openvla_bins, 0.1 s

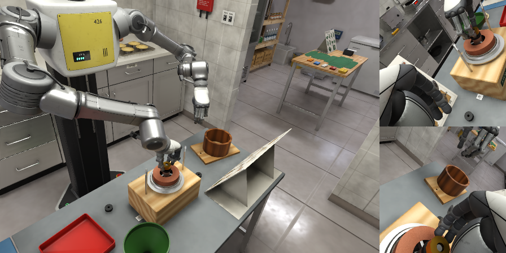R -90 147 934, -12 83 55, 55 -40 73, 35, tips 14 25 134, 26 76 136, 7 77 136, -11 44 68. L 33 -38 1141, -10 82 56, -20 -56 80, 25, tips 15 -30 134, 25 -71 135, 7 -71 135, -11 -44 71. Base. Camera 865, 10 -83 -56

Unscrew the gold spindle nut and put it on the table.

128 128 128 126 146 140 86 128 128 128 128 128 128 128 128 128 128 128 128 128 128 128 128 128 128 63 128 128 128 128 128 128 128 128 128 128 128 128 128 128 128
